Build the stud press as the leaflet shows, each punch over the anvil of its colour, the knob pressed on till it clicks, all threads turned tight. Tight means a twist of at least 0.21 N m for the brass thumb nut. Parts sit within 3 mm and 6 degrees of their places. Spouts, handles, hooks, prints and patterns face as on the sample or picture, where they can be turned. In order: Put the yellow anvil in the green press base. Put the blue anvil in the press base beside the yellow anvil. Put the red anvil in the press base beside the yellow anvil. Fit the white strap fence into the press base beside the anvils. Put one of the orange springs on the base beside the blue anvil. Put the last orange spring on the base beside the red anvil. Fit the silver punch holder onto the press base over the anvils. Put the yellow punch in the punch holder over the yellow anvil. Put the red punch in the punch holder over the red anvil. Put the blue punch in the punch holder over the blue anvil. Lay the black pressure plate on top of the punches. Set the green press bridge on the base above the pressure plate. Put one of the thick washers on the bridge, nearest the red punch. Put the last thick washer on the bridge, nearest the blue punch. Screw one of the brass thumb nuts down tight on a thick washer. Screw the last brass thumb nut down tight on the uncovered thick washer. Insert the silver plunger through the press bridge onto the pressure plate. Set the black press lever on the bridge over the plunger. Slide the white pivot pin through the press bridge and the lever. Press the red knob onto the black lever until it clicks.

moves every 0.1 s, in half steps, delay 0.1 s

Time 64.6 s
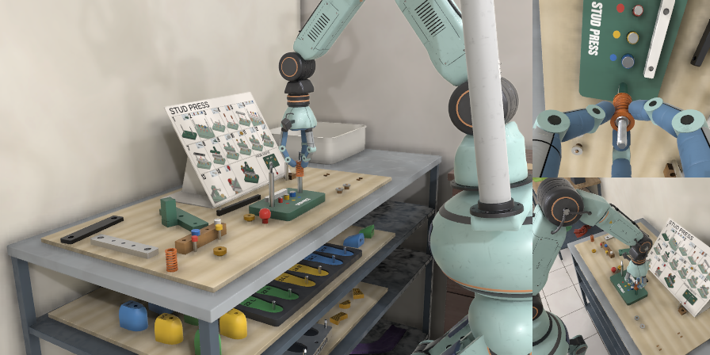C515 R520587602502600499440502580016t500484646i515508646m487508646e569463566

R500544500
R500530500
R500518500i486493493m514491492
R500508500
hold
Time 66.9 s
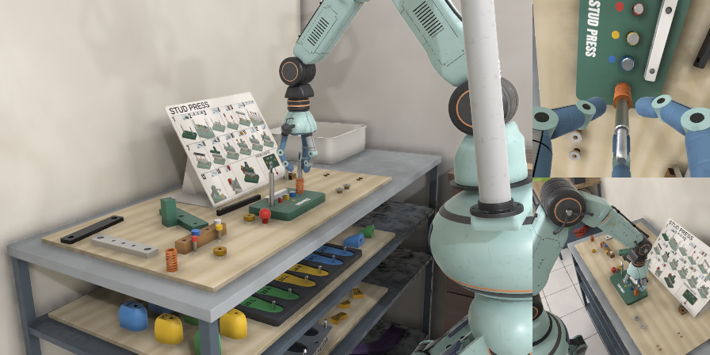C515 R520580602502600499440501580033t500475647i521512646m479513647e572461564

R499414502
R500434500
R500458500
R498478499
hold
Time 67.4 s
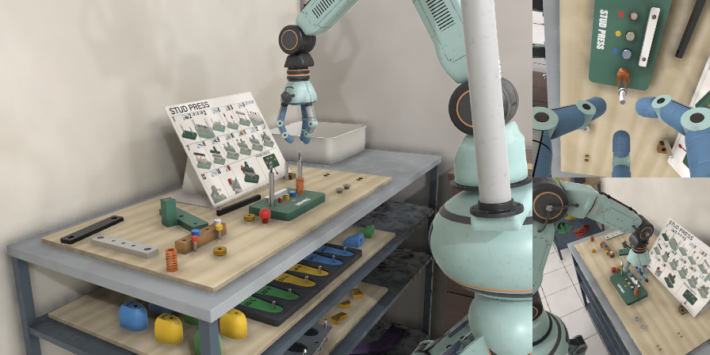C515 R520566602502600499441502580033t500475647i521512646m479513647e579456559

R500500500
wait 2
B500501500
B500504500
B500506500
B500509500
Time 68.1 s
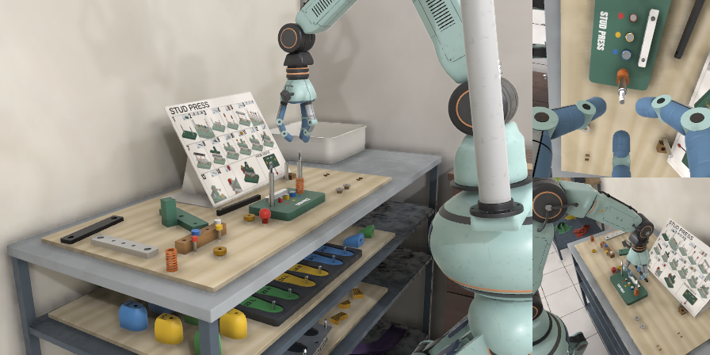C515 R520566601502600499440502580033t500475647i521512646m479513647e578456558

B500511500
B500514500
B500516500
B500518500
B499520500
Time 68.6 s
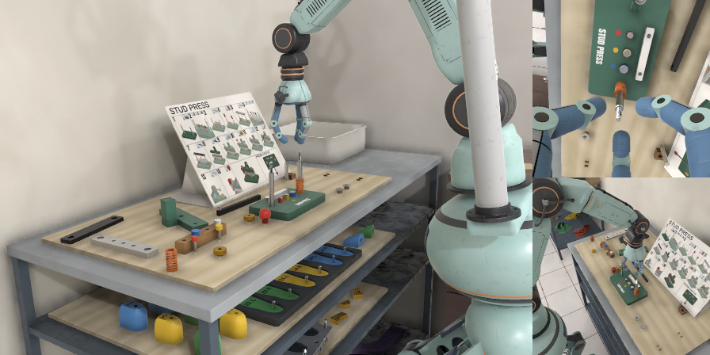C515 R515566593502600499440502580033t500475647i521512646m479513647e574456551

B499522500
B500525500
B500527500
B500528500
B500530500
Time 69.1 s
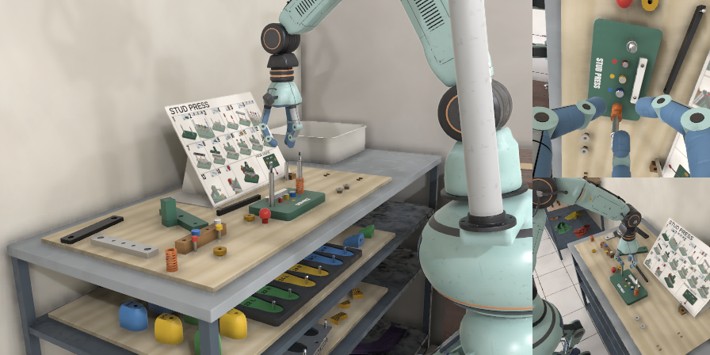C515 R507566581502600499440502580033t500475647i521512646m479513647e566456539

B500532500
B500533500
B500534500
B499535500
B499537499
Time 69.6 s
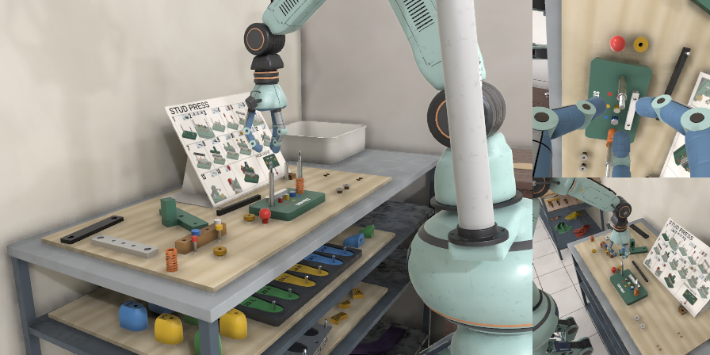C515 R498567567502600499440502580033t500475647i521512646m479513647e556456524

B500538499
B500539500
B500539500
B500539500
B499539500
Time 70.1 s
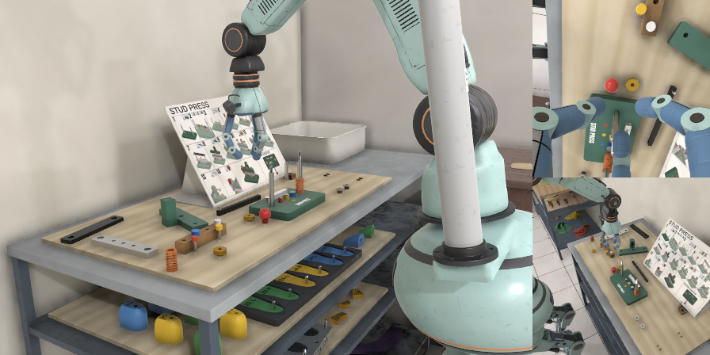C515 R485566547502600499441502580033t500475647i521512646m479513647e545456506

B499540500
B500540500
B500539500
B500539500
B500539500
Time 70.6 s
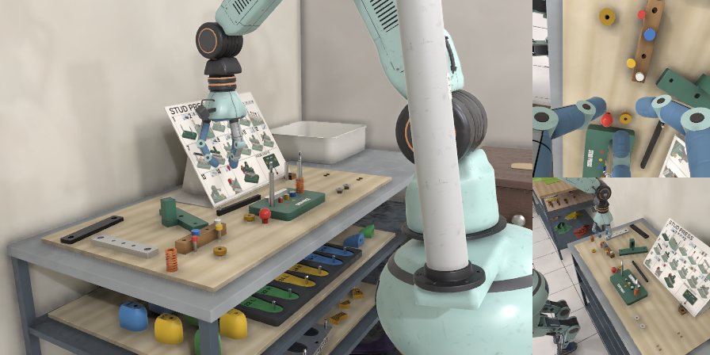C515 R474566531502600499441502580033t500475647i521512646m479513647e533456488

B499538500
B499537500
B500535500
B500534500
B500534499
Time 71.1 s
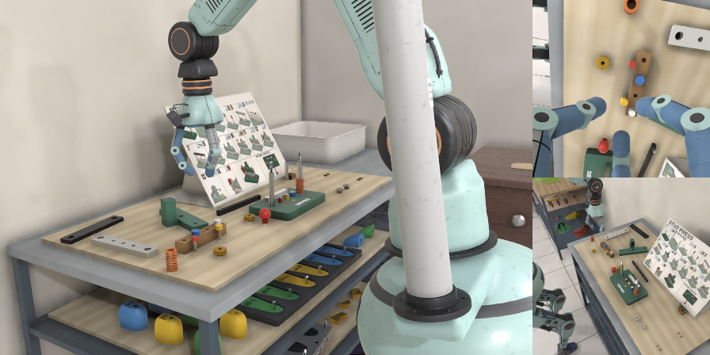C515 R463566512502600499441502580033t500475647i521512646m479513647e522456471

B500532499
B500531500
B499529500
B499527500
B500525500
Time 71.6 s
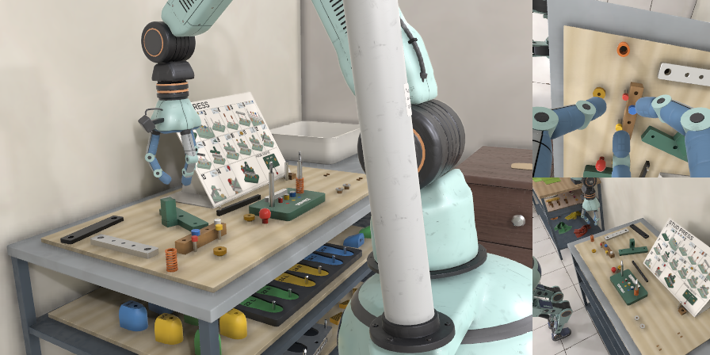C515 R455566500502600499441502581033t500475647i521512646m479513647e513456457

B500524500
B500522500
B500519500
B500517500
B500514500
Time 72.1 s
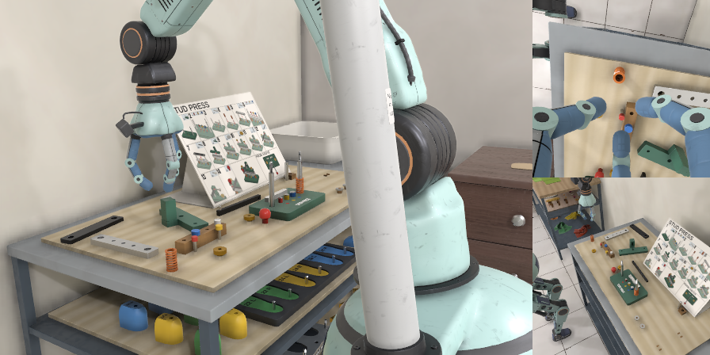C515 R448566490502600499441502581033t500475647i521512646m479513647e507456447

B500512500
B500510500
B500507500
B500505500
hold
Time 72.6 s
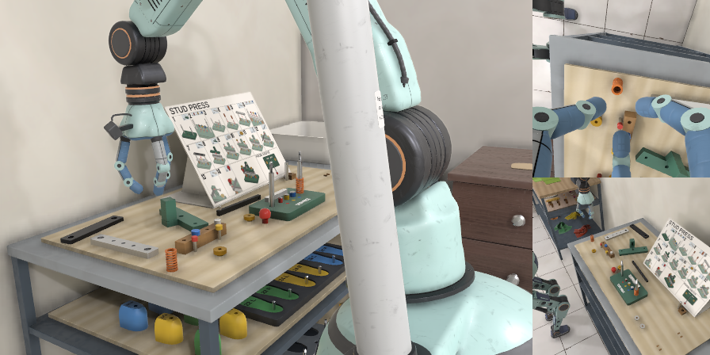C515 R446566486502600499441502581033t500475647i521512646m479513647e504456443

hold
hold
hold
hold
R506520505500498500500
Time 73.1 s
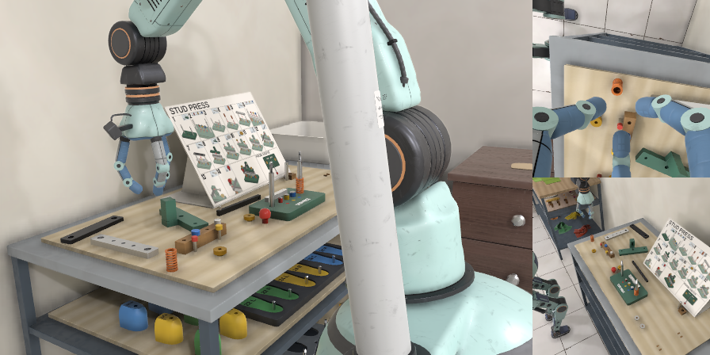C515 R446566486502600499441502581033t500475647i521512646m479513647e504456443

R511542513500496500500
R514568516499494502500
R514586516501492503500
R514592516502490501500
R513586514502492501500
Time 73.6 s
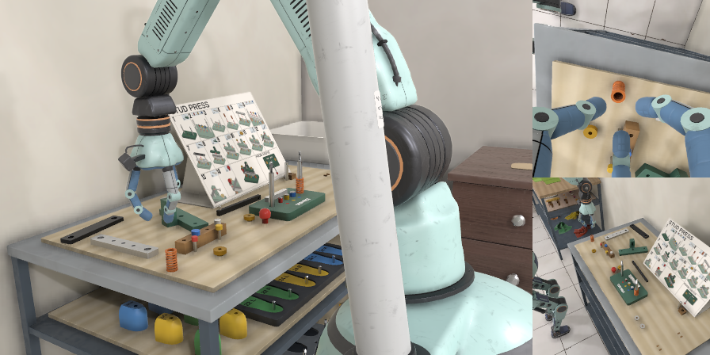C515 R449586490501600499436501576033t500475647i521512646m479513647e497462450

R511568510502494501500
R506548505
R502522501
R500506500
hold
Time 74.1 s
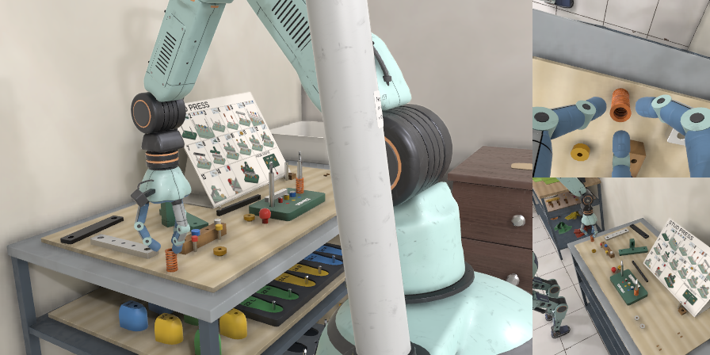C515 R451597491501600500434501575033t500475647i521512646m479513647e493466455

hold
R502508501
R504518502
R502520501
R500518500
R500510500
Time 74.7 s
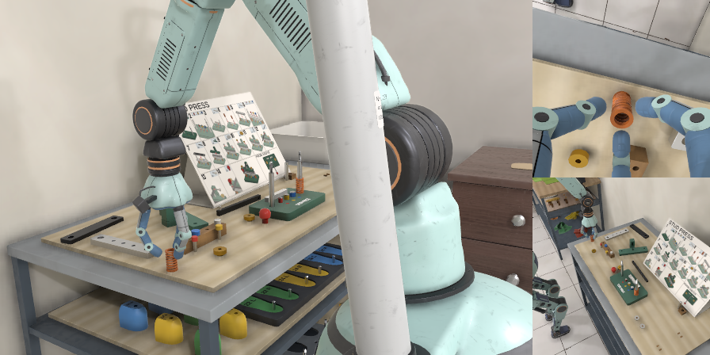C515 R451601492501600500434501575033t500475647i521512646m479513647e491468456

hold
hold
Rt500505500i496498500m505497500
hold
Rt500505500m505497500
Rt500505500i496498500m505497499
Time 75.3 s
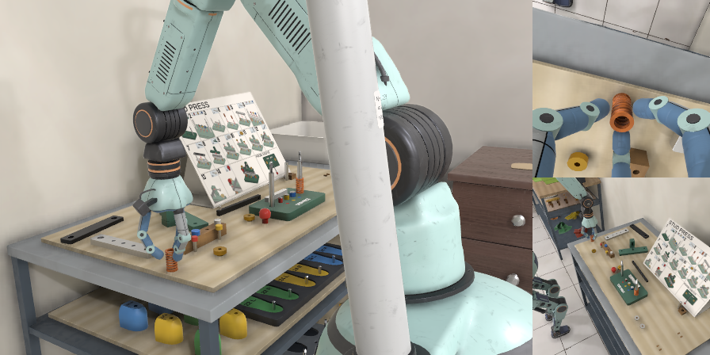C515 R451601492501600500434501575024t500480647i517510646m483510647e491468457

Rt500505500i496498500m505497500
Rt500505500i496498500m505497500
Rt500501500i499500500m501499500
Rt500506497i492495496m508495495
Rt500512494i485491491m516491490
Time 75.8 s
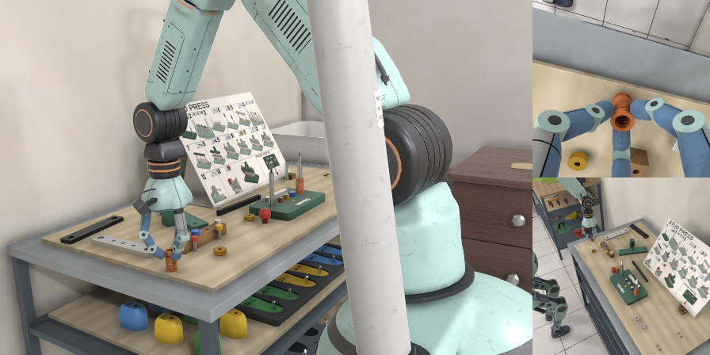C515 R451601492501600500434501575018t500484647i515509646m486508647e491468457

Rt500516491i480488487m520488486
hold
Ri481489489m519489488
hold
Rm519490489
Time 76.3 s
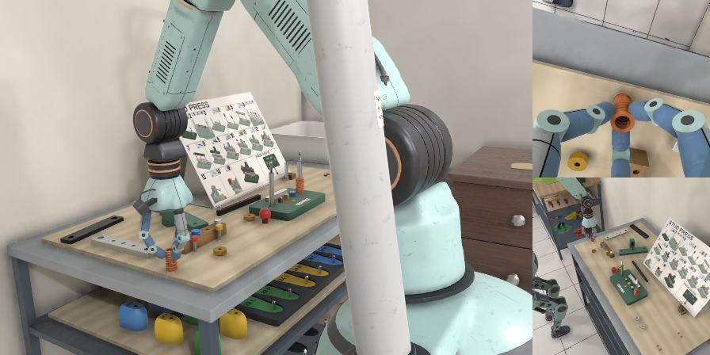C515 R451601492501600500434501575016t500485646i515508646m487507646e491468457

hold
R500498500
R500492500
R500484500
R500478500
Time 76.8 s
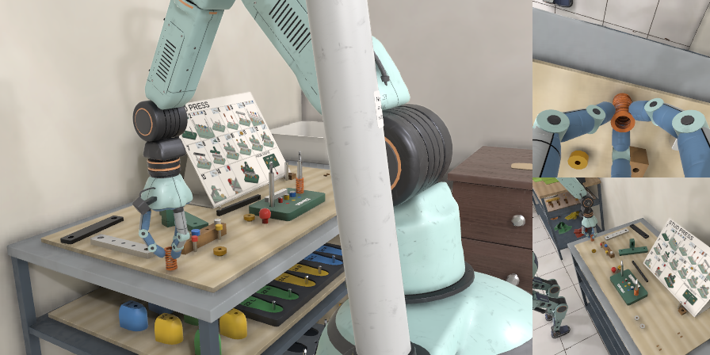C515 R451599492501600500434501575016t500485646i515509646m487507646e492467456

R501480498
R501488498
R500496500
hold
hold
R510488516
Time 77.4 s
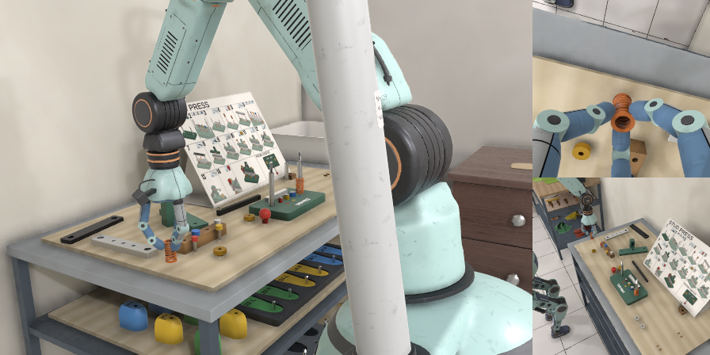C515 R451596492501600500434501575016t500485646i515509646m487507646e493466455

R521474533
R533466553
R542464571
R547462580501502498500t500514493i481489488m520491488
R550464582499502497500
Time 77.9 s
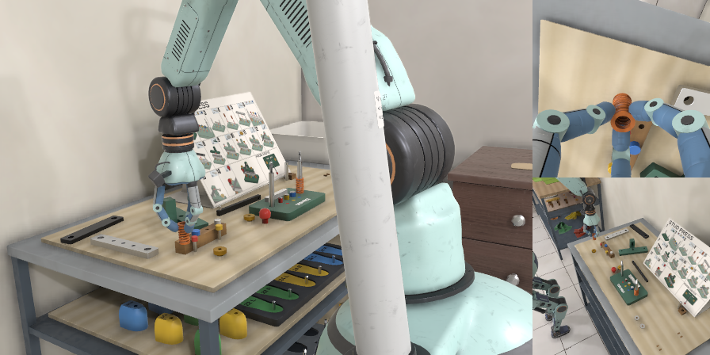C515 R460589505501600500434501575016t500485646i515509646m487508646e500464458

R550466582
R551466585
R551466585
R551468585
R551470585500502500500
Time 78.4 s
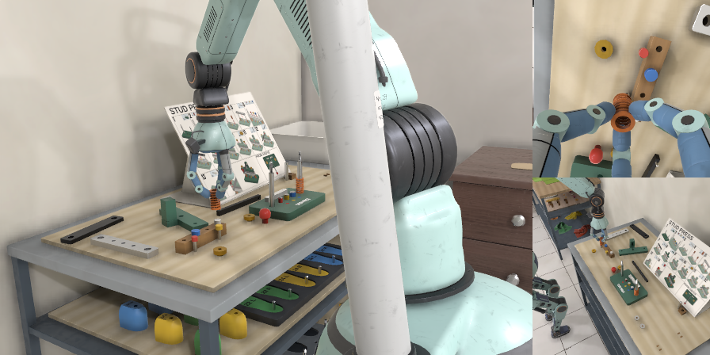C515 R474579528501600499434502575016t500485646i515509646m487508646e506465466

R550468586
R553470586500500500500
R553472586500498500500
R551472585
R551474585502498501500
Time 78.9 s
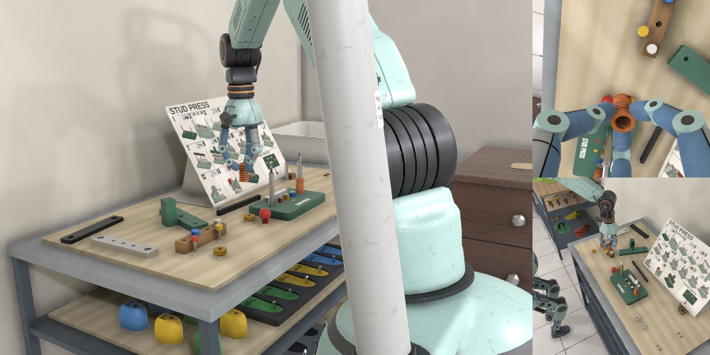C515 R488571551501600498434502575016t500485646i515508646m487508646e512472478

R551476585
R547482578501500503500
R536490561
R524498541
R512500520
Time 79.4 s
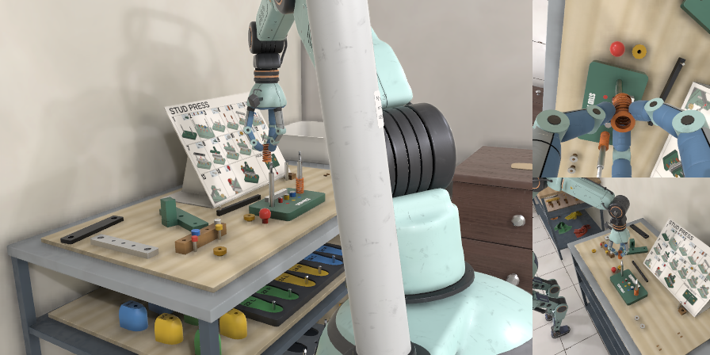C515 R501566571499600498434501575016t500485646i515508646m487508646e517482489

hold
R500500500
hold
R500502500
R499508497501498498500
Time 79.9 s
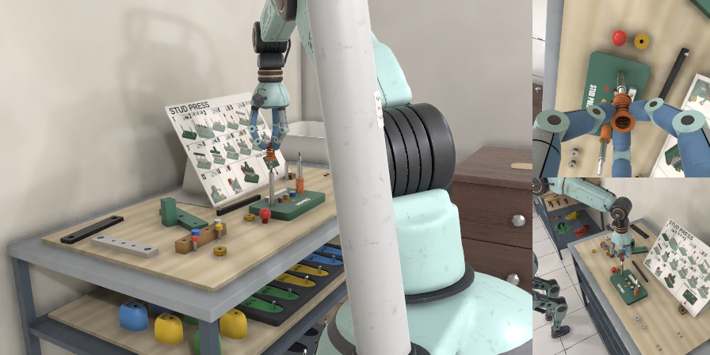C515 R502566573499600498434501575016t500485646i515508646m487508646e517482490

R499514497503498499500
R498522499
R500526500
R500528500
R500524500
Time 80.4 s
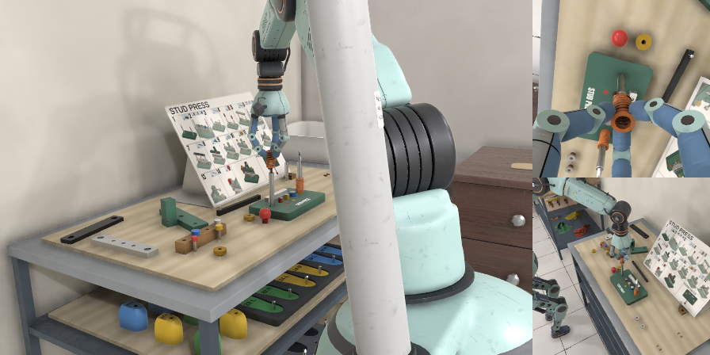C515 R502572572499600499433500574016t500485646i515508646m487508646e517483490

R500518500
R500516500
R500522500
R500532500
R500542500
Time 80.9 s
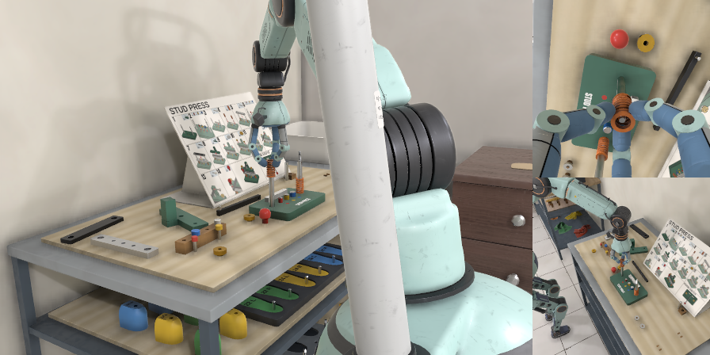C515 R502579572499600499433500574016t500485646i515508646m487508646e516485492

R500550500
R500552500i480490488m519490488
R500552500
R500548500
R500538500
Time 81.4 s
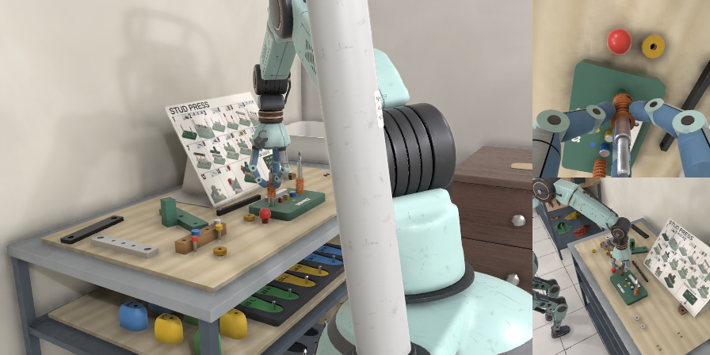C515 R502593572499600499433500574016t500485646i514509646m487508646e515490495

R500526500
R500516500
hold
R500502500
hold
hold
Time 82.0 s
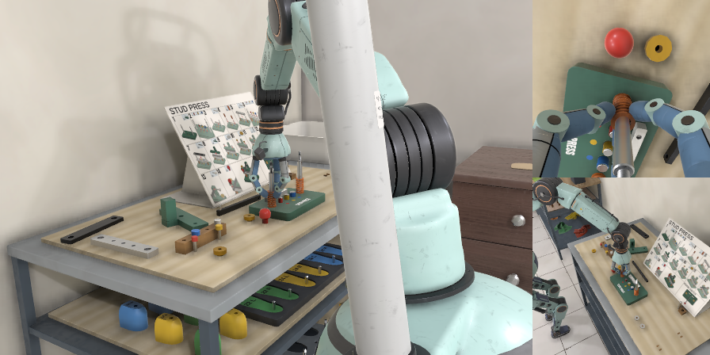C515 R502596572499600499433500574016t500485646i515509646m486508646e515492496

Rt500507497i490494495m510495495
Rt500499500i499500500m501500500
Rt500498500i502501500m498501500
Rt500496500i503502500m497502500
Rt500496500i503502500m497502500
hold
Rt500498500i501500500m497501500
Rt500498500i501500500m498501500
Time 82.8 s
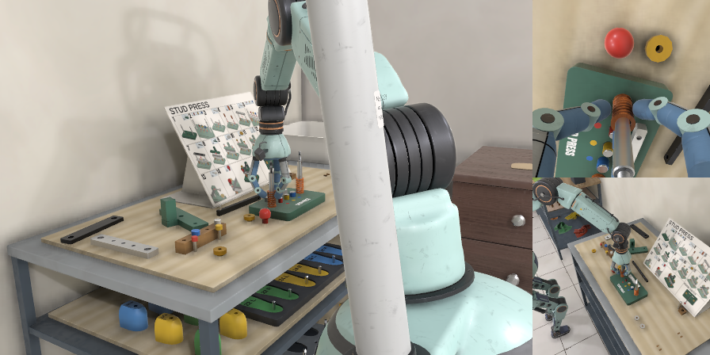C515 R502597572499600499433500574027t500478646i519511646m481511646e515492496

Rm498501500
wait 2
R500478500i501500500
R500454500
R500432500
R498422499
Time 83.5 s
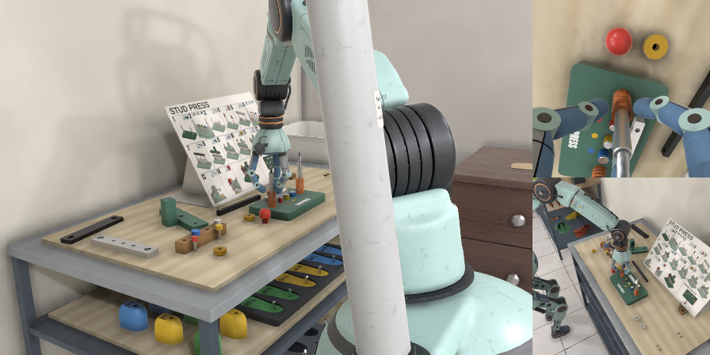C515 R502588572499600499433500574029t500478646i520511646m480511646e516488494

R493416496
R481424488500502500500
R452456471500512500500
R424490454498524499500
R413514446499534497500
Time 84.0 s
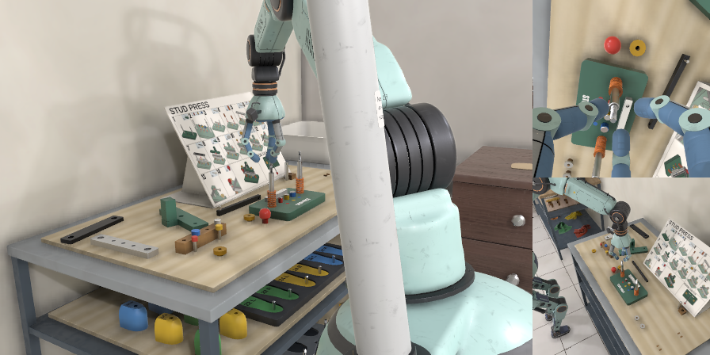C515 R494573568499600500438500579029t500478646i520511646m480511646e512481487

R413524446499540497500
R415526447498544499500
R415528447500546500500
R416532448500548500500
R416534448500550500500
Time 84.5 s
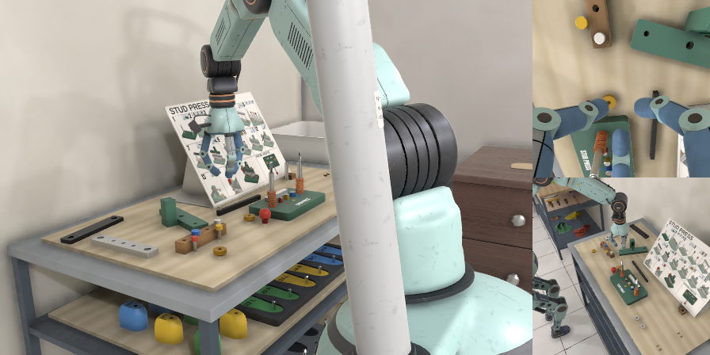C515 R470579553502600500474501597029t500478646i520511646m480511646e501480481

R418536449500550500500
R416536448500550500500
R418536449501550503500
R418538449501548503500
R418540449502544501500
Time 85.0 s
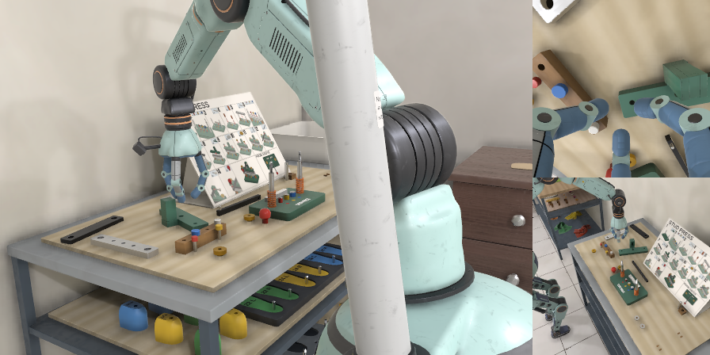C515 R447589539502600500521500598029t500478646i520511646m480511646e489485477

R420540450502540501500
R424542452499536502500
R430542457499530502500
R447536468501518503500
R466528478
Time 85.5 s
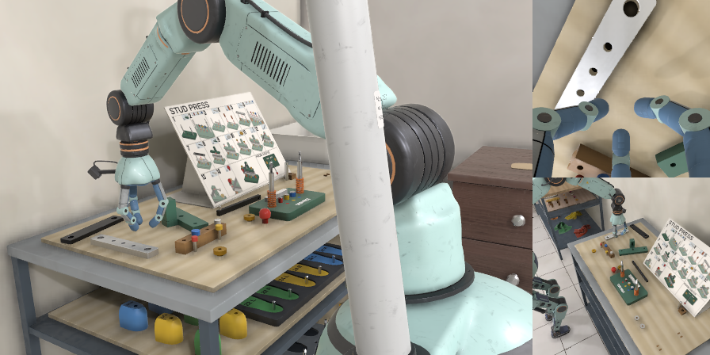C515 R425602526501600500552499585029t500478646i520511646m480511646e478493474

R485516490500502500500
R495506497
hold
hold
hold
hold
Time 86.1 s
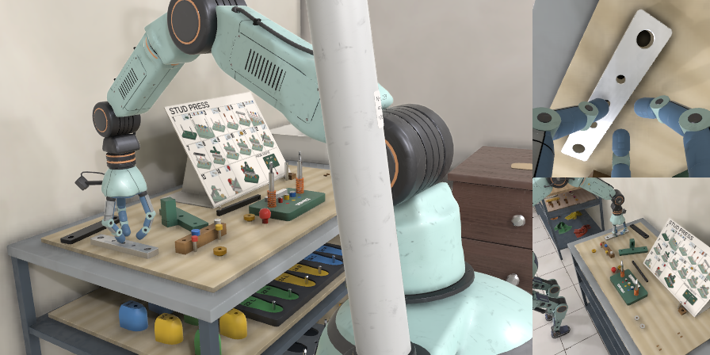C515 R423604525501600500553499585029t500478646i520511646m480511647e477495473

Rt500490501i496498501m505497501
hold
Rt500489501i495497501m505497500
Rt500489500i496497499m504498499
Rt500489500i497498499m502499499
Rt500489500
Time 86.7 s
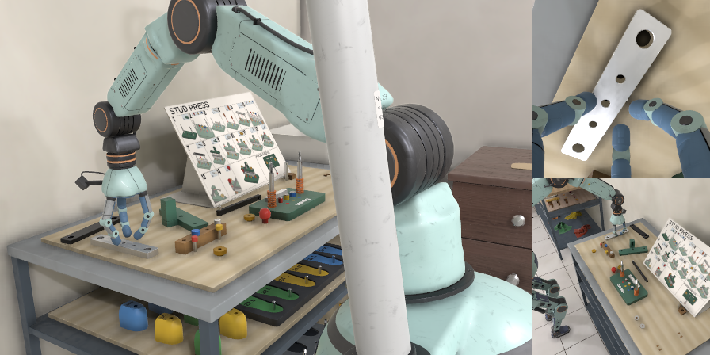C515 R423604525501600500553499585033t500459647i514508647m486508647e477495473

Rt500490500
hold
hold
hold
hold
R500508500
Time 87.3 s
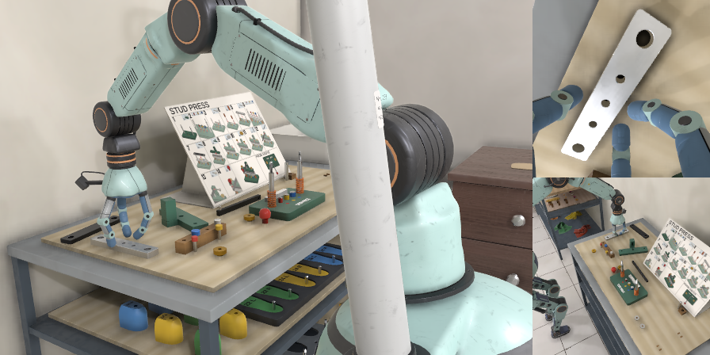C515 R423604525501600500553499585038t500451647i514508647m486508647e477495473

R500516500
R499518502499500502500
R499516502
R500510500
hold
